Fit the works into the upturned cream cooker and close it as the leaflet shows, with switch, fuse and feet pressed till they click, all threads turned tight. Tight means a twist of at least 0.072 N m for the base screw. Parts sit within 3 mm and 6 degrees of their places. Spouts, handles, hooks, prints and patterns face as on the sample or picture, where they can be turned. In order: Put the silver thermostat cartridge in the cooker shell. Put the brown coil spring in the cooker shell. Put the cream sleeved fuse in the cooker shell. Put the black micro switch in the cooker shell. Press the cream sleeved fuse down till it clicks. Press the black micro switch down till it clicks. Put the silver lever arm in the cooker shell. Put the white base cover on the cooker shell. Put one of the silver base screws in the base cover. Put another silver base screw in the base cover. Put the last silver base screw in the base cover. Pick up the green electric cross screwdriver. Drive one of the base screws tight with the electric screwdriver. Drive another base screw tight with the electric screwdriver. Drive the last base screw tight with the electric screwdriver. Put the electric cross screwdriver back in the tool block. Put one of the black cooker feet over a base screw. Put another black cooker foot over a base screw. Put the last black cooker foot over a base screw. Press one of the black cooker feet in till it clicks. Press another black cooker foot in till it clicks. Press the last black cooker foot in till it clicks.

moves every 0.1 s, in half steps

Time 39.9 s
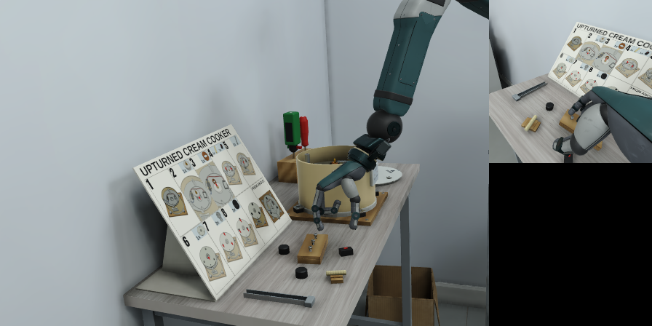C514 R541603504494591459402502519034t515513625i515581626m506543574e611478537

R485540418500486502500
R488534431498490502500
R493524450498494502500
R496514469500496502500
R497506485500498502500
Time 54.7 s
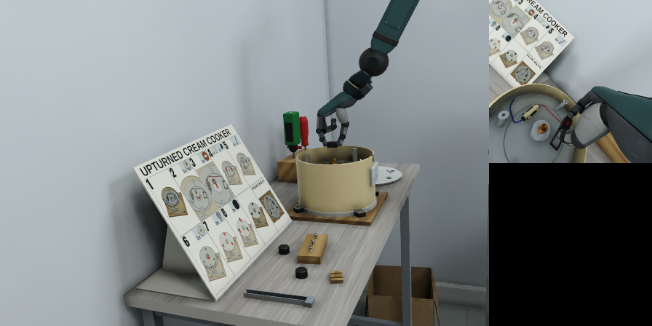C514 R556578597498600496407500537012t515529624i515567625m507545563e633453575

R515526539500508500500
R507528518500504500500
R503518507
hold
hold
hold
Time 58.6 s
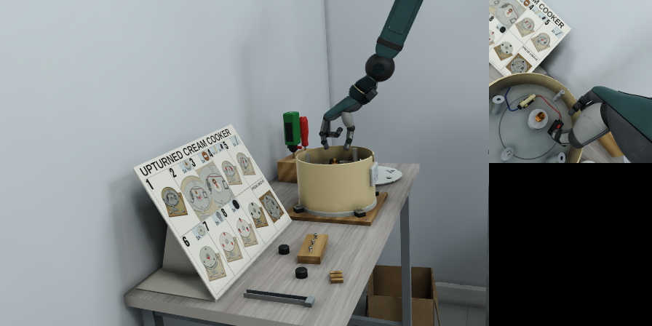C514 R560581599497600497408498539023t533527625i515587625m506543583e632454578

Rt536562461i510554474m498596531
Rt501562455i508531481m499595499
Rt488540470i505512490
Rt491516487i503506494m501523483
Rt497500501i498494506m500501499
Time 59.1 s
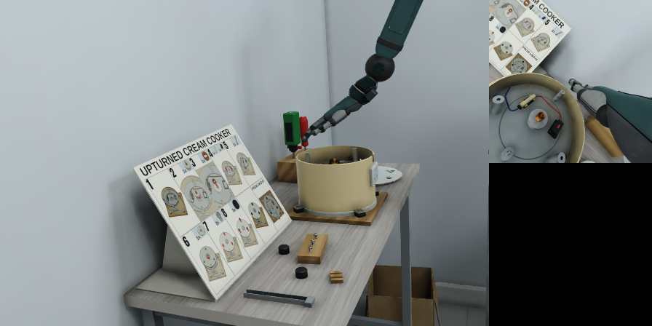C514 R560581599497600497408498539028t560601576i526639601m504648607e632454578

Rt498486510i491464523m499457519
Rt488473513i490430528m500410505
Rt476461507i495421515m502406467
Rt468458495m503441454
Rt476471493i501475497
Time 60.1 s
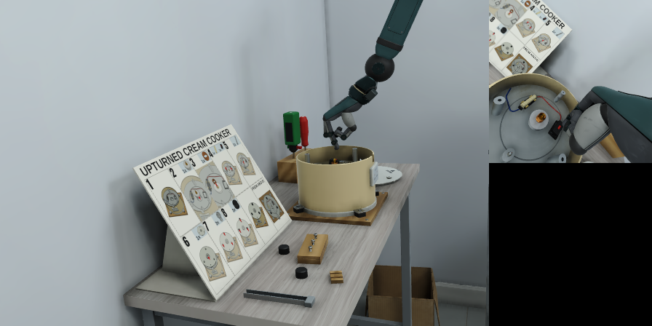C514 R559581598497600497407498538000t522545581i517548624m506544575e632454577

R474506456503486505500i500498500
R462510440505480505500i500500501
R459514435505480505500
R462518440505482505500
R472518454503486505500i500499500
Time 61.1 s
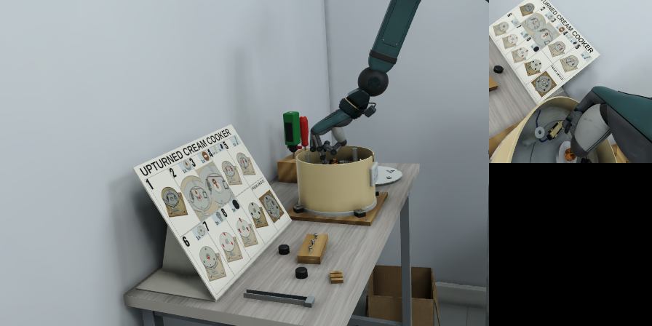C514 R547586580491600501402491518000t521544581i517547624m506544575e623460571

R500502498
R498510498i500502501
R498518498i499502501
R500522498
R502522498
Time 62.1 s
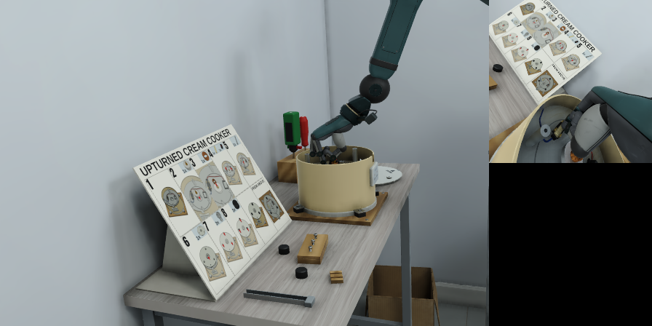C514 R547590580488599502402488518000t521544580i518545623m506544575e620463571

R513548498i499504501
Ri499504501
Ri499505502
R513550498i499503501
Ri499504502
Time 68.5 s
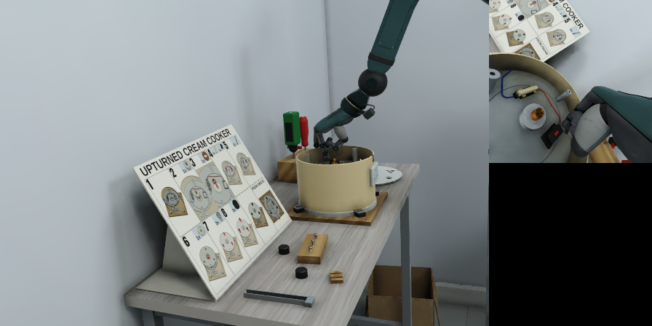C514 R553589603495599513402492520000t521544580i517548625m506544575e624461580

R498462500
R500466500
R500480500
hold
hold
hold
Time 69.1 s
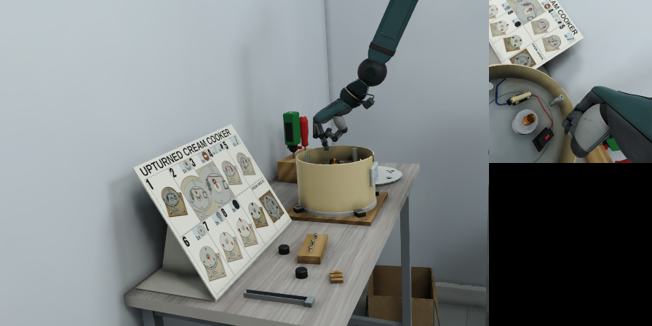C514 R553582603495599513402492520000t521544580i517548625m506544575e629457579

R500512500
R500524500
R498530502
R498532502
R500528500
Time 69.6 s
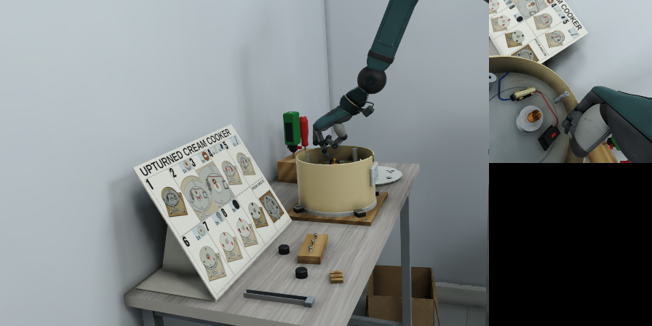C514 R552588603495599513402492520000t521544580i517548625m506544575e625461580

R502522498
R502510498
R507504497
R509500496
R507500497
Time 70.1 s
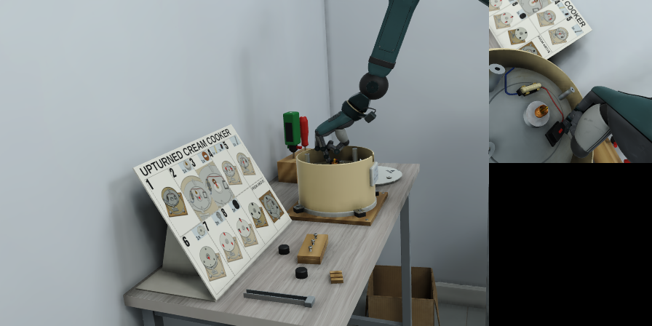C514 R554591603495599513402492520000t521544580i517548625m506544575e623462580

R502500498i500499500
hold
hold
hold
R498498502
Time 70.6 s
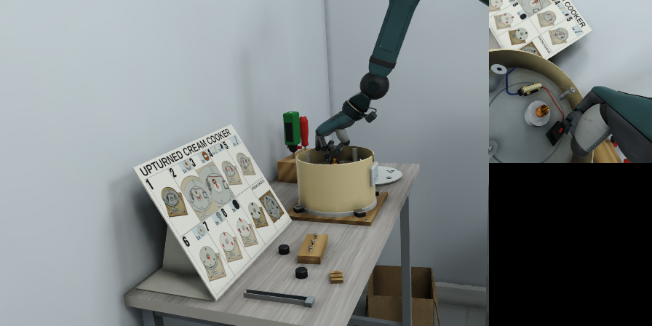C514 R554591603495599513402492520000t521544580i517548625m506544575e623462580

R493496503
R493486503i500499500
R500478500
R511478496i500501500
R520482491
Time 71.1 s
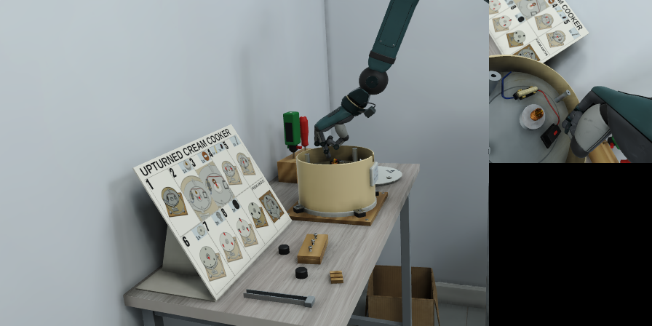C514 R554587603495599513402492520000t521544580i517547624m506544575e626460580

R525490488
R520494490
R511498494
hold
hold
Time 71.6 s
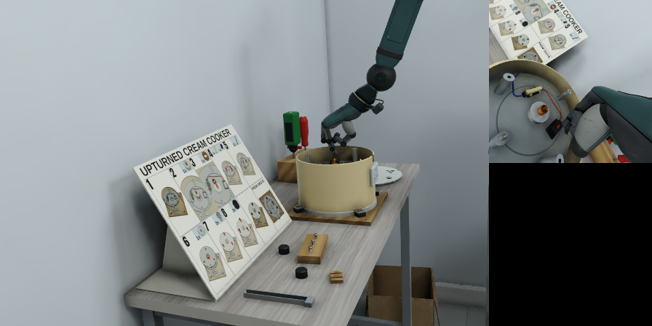C514 R558586601495599513402492520000t521544580i517548624m506544575e628457579

R500510498
R501520496500498500500
R501524496
R502522498
R507526497i499504502
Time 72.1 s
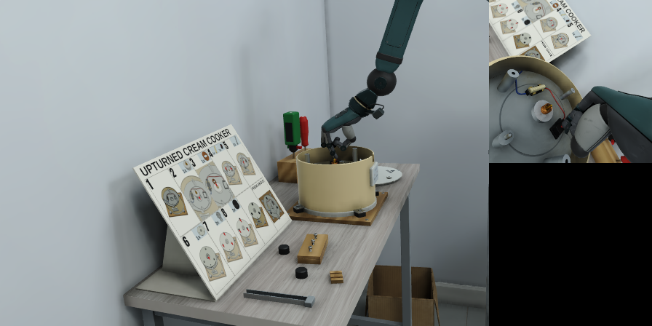C514 R558588600494599513402491519000t521544580i518546624m506544575e626459579

R509536498
R511542498i499504501
R511548498i499503501
R511550498
R513550496i499505502
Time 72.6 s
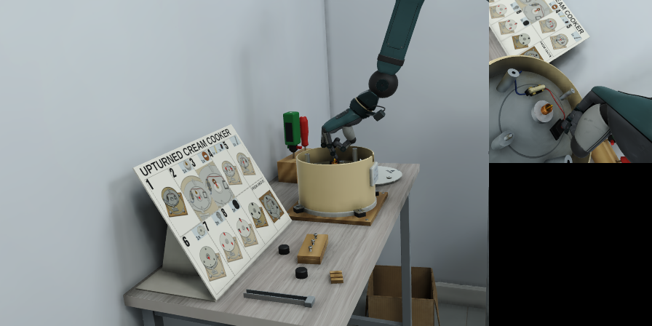C514 R557589600491599514403489519000t521544580i518545623m506544575e625460579

Ri499504501
hold
Ri499504501
Ri499507502
R513546496i499508503
R511536498i499504502
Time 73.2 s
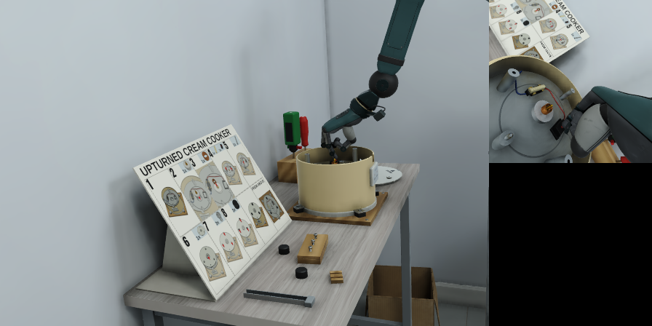C514 R557589600491599514403489519000t521544580i518546623m506544575e625460579

R506520499i499508503
R504502501i500502500
R500484500i500503501
R491470492i500498499
R488466477496498501500i500500501
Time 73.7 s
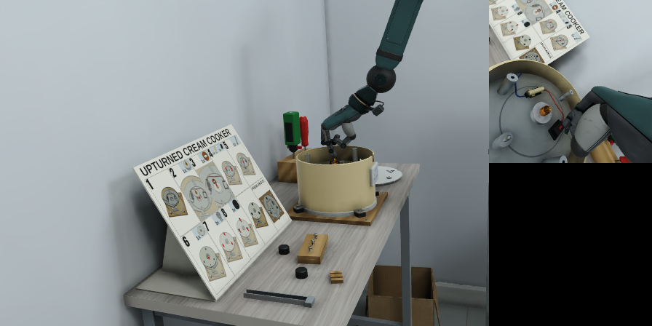C514 R557586599494599513402492519000t521544580i517550625m506544575e628457578

R479476458493498503500i500499500
R468490441489498502500i500499500
R463506434489498502500
R467518437489498502500
R475520451491498502500
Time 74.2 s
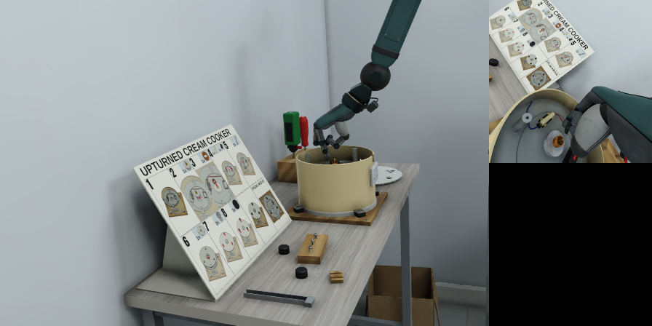C514 R550584585492600504402492518000t521544580i517548625m506544575e626458572

R482514466
R491508480498500502500
hold
R500502498500500500500
hold
hold
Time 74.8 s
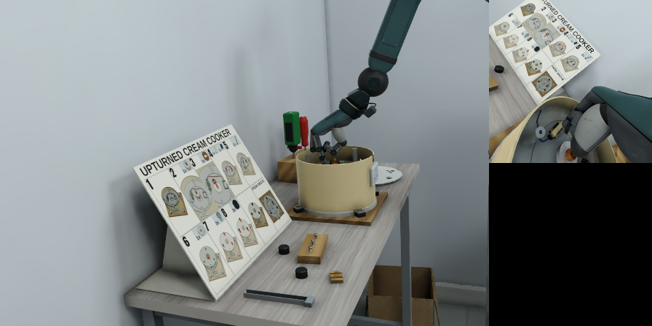C514 R547586580491600502402491517000t521544580i517548625m506544575e623460570

hold
R500510500
R500518500
R502522500
R504522499
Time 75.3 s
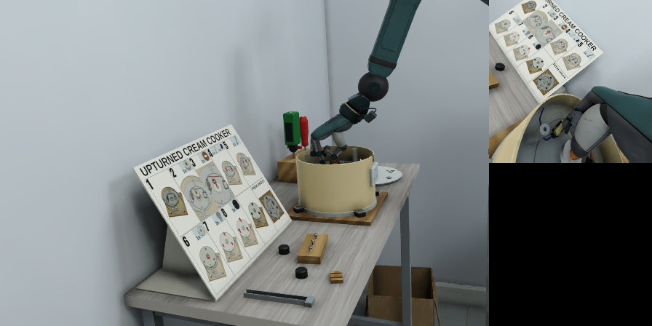C514 R547589580491600502402491517000t521544580i517547624m506544575e621461571

R506522499i500498500
R506532499
R508540499i500501500
R511546498i500502501
R513554496i499505502
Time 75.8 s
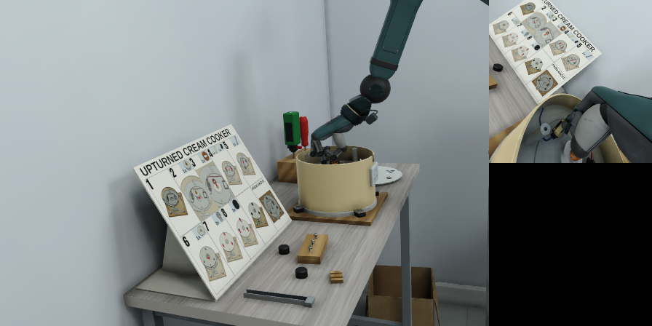C514 R547590580488599502402488518000t521543580i518545623m506544575e620462571

R515560497
R515562497i500503501
R492504501500500498500i499503501
Ri499504501
R492508501
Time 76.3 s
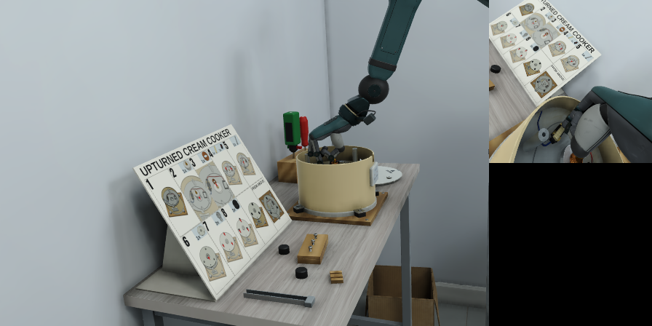C514 R545589580487599502402487518000t521544580i517547624m506544575e621462571

Ri500499500
Ri500498500
R500504500i501496499
R502502500i500499500
R502500500
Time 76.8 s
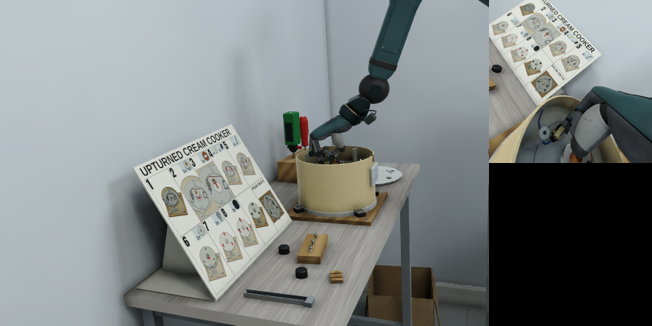C514 R546589580488599502402488518000t521544580i517547624m506544575e621462571

R504498501500500498500
R508496499499500494500
R510484500499500494500
R509466498499500496500
R509462496
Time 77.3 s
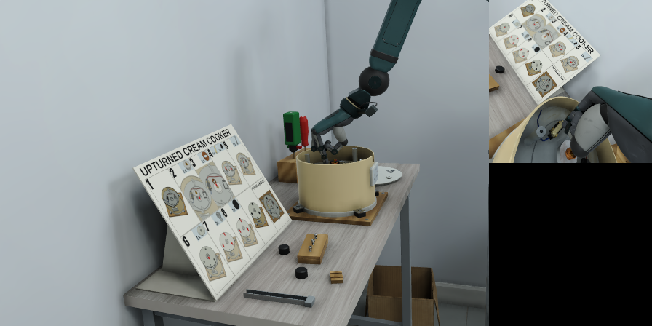C514 R548585580491600501402491518000t521544580i517547624m506544575e624459570

R513472494
R511484496
hold
hold
hold
Rt500501503i499505502
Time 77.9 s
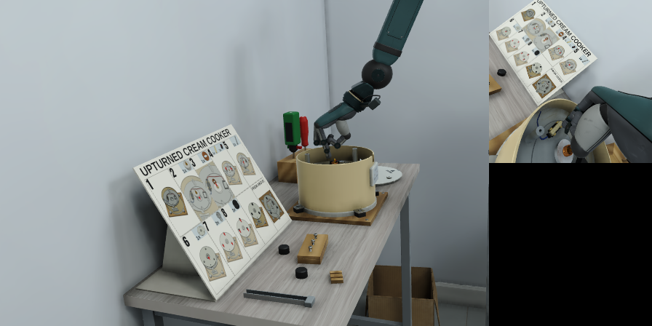C514 R550582579492600501402492518000t521544581i517547624m506544575e628456569

Rt499499517i498520504
Rt497481538i497540504
Rt495452540i499549499
Rt496449525i500539496
hold
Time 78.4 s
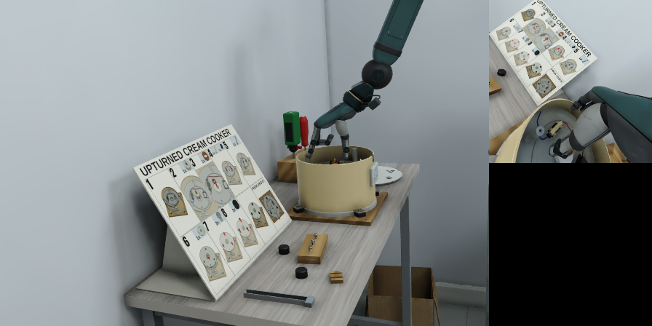C514 R550582579492600501402492518059t516499626i515601625m506544575e628456569

Rt499483497
hold
hold
hold
R500498500t500501500i500498501
R499486496500498500500t500511501i500487501
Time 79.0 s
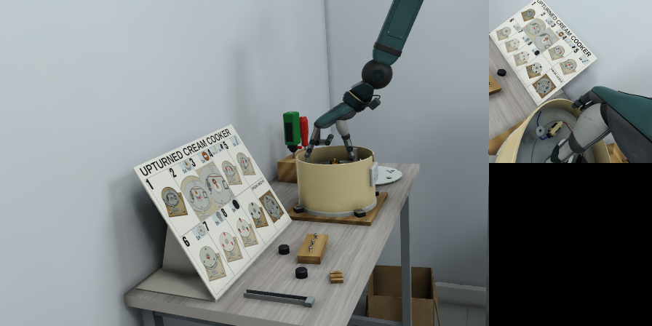C514 R550582579492600501402492518070t515489623i515603625m506544575e628456569

R496472489502496500500t500515501
R489472470506488501500t500514501i500489500
R479482447508478499500t500512500i500491499
R470492423512470500500t500512500i500490500
R465498406514464503500t500512500i500489500
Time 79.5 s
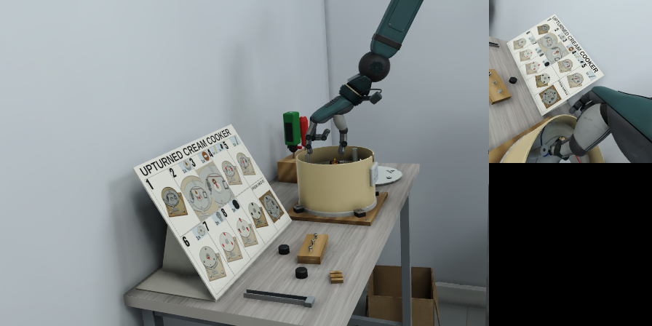C514 R546576569491599506400491501040t515509625i515583625m506544575e629454565

R464500398514462503500t500511500i500488500
R463500395516462503500t500509500i500489500
R463500393515462505500t500509500i500494500
R463502393515462507500t500498500i500498500
R463506393513464506500t501510498i501487497m500500498
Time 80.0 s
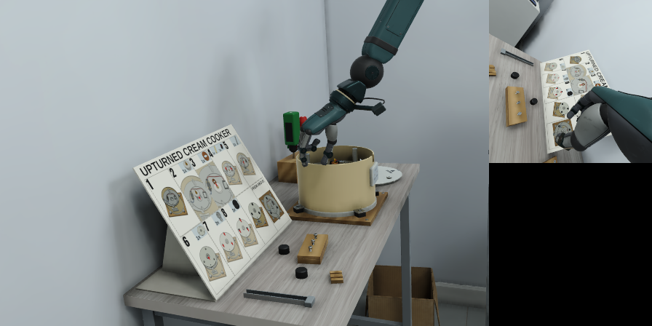C514 R536576545484598515406490468020t515522625i515571626m506544575e624458554

R463512393513466506500t500503500i500498500m500500499
R465522394513466506500t501514497i501488497m500500499
R466532398515468507500t499499500i499505501m500500501
R467540402513470508500
R469548405513470508500
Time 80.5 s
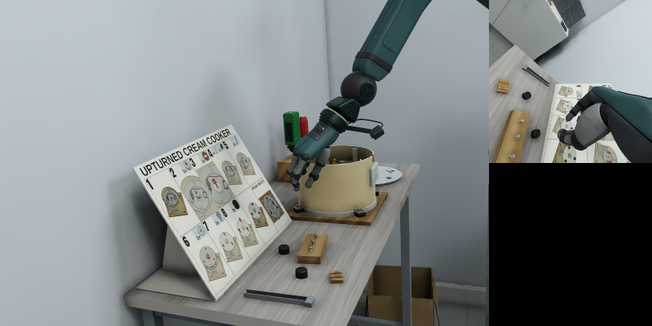C514 R525583515472593522423492437013t515527623i516566625m506543574e616469541

R471554407513472508500t500497501
R470556409511474508500
R470558411511474508500
R470558411510474510500
R470558411510476510500
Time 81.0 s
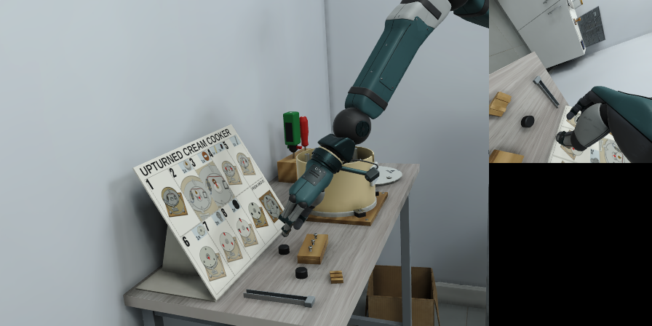C514 R516598491459588524442496419017t515524624i515569625m506544574e608489529

R471556413510476510500
R474550420511478508500
R478542433509482508500
R485532450505488507500
R490522468503492505500
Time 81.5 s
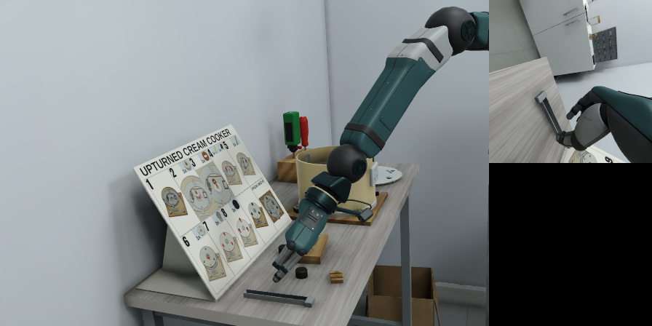C514 R509610472449583524458500409017t515524624i515569625m506544574e606510520

R495510483
hold
hold
hold
R500512500
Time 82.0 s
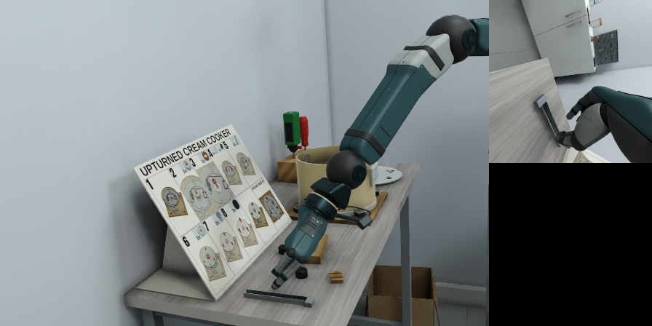C514 R508611470448582523460500409017t515524624i515569625m506544574e606513519

R500524500
R500528500
R502528500
R502526500
R500522500
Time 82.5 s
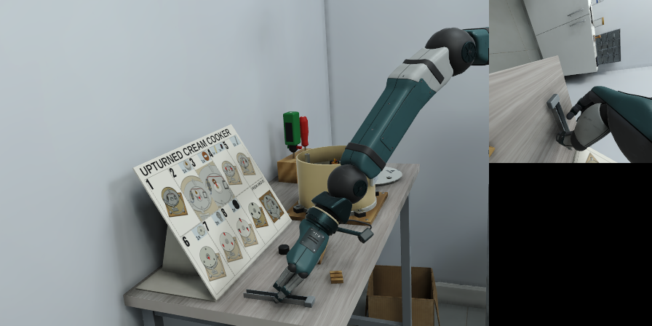C514 R508619470448582523459500409017t515524624i515569625m506544574e605519519

R500512500
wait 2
R500502500
Rt500506500i500494500
Ri501490500
Ri500495500
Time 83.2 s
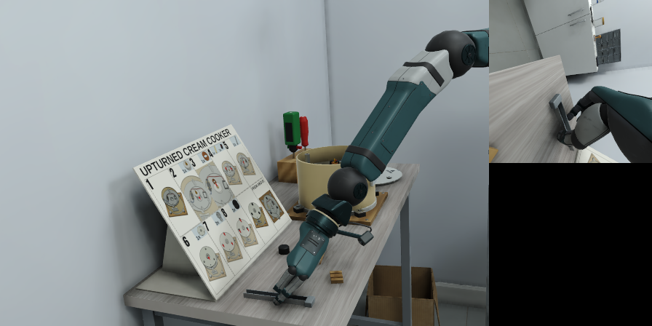C514 R508619470448582523460500409011t514528624i515565626m506543574e605520519

Rt501505500i501494500
R500502502500500500500
Rt500501500
Rt501512496i502485495m500500498
Rt502523491i504475489m500500497
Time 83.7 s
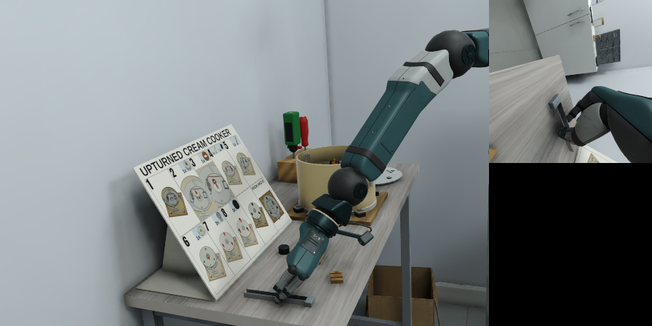C514 R508619470447582523459500409004t515533624i515560626m506543574e605520519

Rt503526489i505474488m500500497
R502494500t503524490m500500497
R504484501t507526489i498473487m500500497
R501460504t509523491i502476489m500500497
R504444509t508517494i502483493m500500497
